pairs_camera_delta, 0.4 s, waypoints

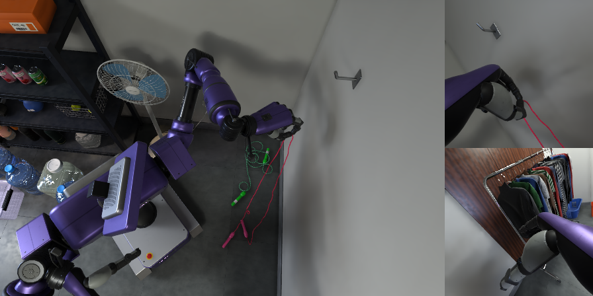R -288 474 986, 84 -8 54, 32 87 -37, 168, tips 26 -19 216, 37 182 218, 7 183 219, -22 184 213, -49 181 180. L 325 -71 1310, 57 26 78, -74 59 34, 0, tips 30 -71 197, 33 -91 199, 11 -79 110, -18 -76 98, -39 -73 89. Camera 2328, 0 -42 -91

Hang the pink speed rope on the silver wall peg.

R: position x=+0 y=+0 z=+0 rotation rx=+0.0 ry=+0.1 rz=+0.1 thumb thumb_x=+0 thumb_y=+0 thumb_z=+0 index index_x=+0 index_y=+0 index_z=+0 middle middle_x=+0 middle_y=+0 middle_z=+0 ring ring_x=+0 ring_y=+0 ring_z=+0 | L: position x=-9 y=-77 z=-107 rotation rx=+3.3 ry=+11.5 rz=+2.6 thumb thumb_x=+1 thumb_y=-22 thumb_z=-11 index index_x=+3 index_y=+21 index_z=-13 middle middle_x=+0 middle_y=+1 middle_z=+0 ring ring_x=+0 ring_y=-1 ring_z=+0 little little_x=+1 little_y=+0 little_z=+0
